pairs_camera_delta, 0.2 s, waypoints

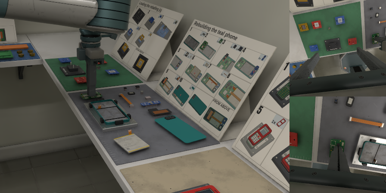R -186 -16 1263, -5 92 38, 45 36 -82, 2. L -260 -326 1411, -4 93 38, 39 36 -85, 128. Base. Camera 1314, 4 -93 -38

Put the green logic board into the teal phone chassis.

R: position x=+0 y=-4 z=-1 rotation rx=+0.0 ry=+0.1 rz=-0.1 grip=+1 | L: position x=+0 y=+0 z=+0 rotation rx=+0.1 ry=+0.0 rz=+0.0 | base forward=+0 left=+0 turn_left=+0.0
